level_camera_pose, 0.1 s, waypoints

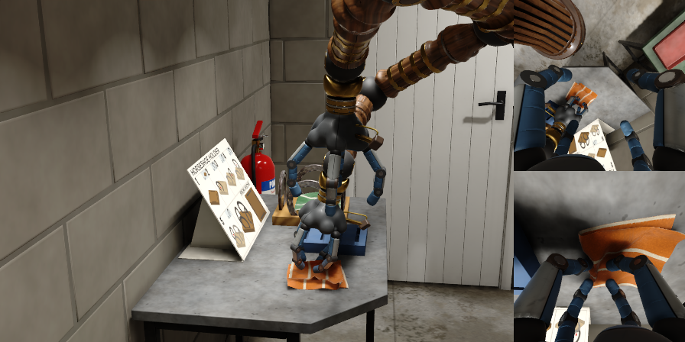R 127 658 1505, -25 97 4, -78 -18 -59, 42, tips 0 -30 178, 29 2 177, 0 32 179, -31 0 179. L 154 380 1225, -6 99 10, -21 8 -97, 137, tips 0 79 179, 79 0 179, 0 -78 179, -79 0 178. Base. Camera 682, -1 26 97, 100 3 0
R532664626475597504422482441042t500500500i500500500m500500500r500500500 L538595556494599510479508403137t500500500i500500500m500500500r500500500 B500500500

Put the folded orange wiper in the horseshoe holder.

R532665626475597504422482440034t500503500i498498502m500495500r505500500 L538595556494599510479508403138 B500501500
